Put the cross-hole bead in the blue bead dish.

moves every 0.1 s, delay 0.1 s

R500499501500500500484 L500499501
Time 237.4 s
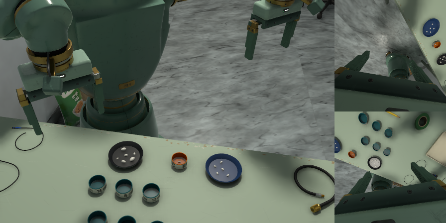C542 R454602357501600499413500450110e385565373 L563602419500600500413500452110e587566486

R506501503500495500500
R516503506500488500482
R530507510500482500500 L500500500
R543511514500481500484
R549515517500481500500
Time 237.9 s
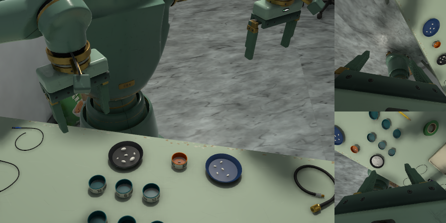C542 R468606362500600500428500430062e395566370 L563602419500600500413500452110e587566486

R550517517500481500483
R549520517500480499500
R548523516500480499484e546522497
R546527516500481499500e545525500
R544531515499481499484e544528503
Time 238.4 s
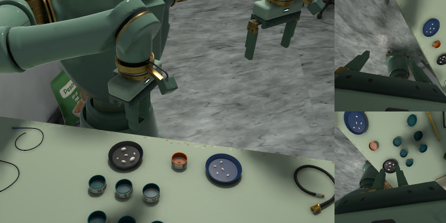C542 R493618370500600501456500410015e420574368 L563602419500600500413500452110e587566486

R540535514499481499500e539532505
R536540513500480499500
R529540510500480499500
R521536507500481499496
R512529505499481499500
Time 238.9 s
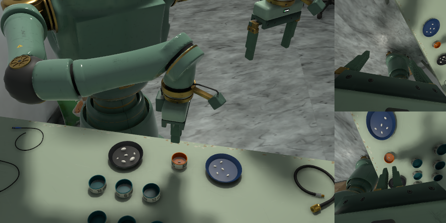C542 R508636375500600501487501401007e437591371 L563602419500600500413500452110e587566486

R507521502499481499500
R503513501500485499500
R501506500500493500500
hold
hold
